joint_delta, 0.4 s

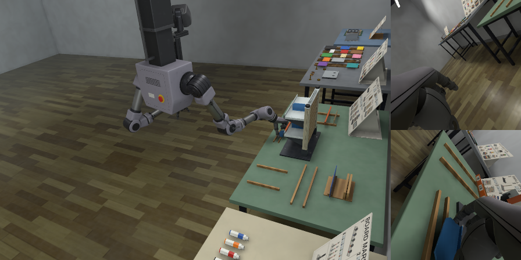R joints 22 6 65 -20 -50 10, 609 -398 18, 0 -34 -94, 99 -14 5, 50, tips 14 1 125, 24 90 126, 5 44 66, -11 40 59, -27 38 54. L joints -32 9 132 0 -49 0, 349 305 84, 25 11 -96, -96 11 -24, 64, tips 15 7 125, 25 -100 126, 5 -43 74, -11 -40 66, -27 -38 59. Torso joints 432. Base. Camera -999 -1291 1095, 59 64 -49, 69 -71 -10

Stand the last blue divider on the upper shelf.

R499501531510471486486t504521500i498478499m500501497r500501498l500501499 L500500500500500500501t500500500i500500500m500500500r500500500l500500499 B500500500
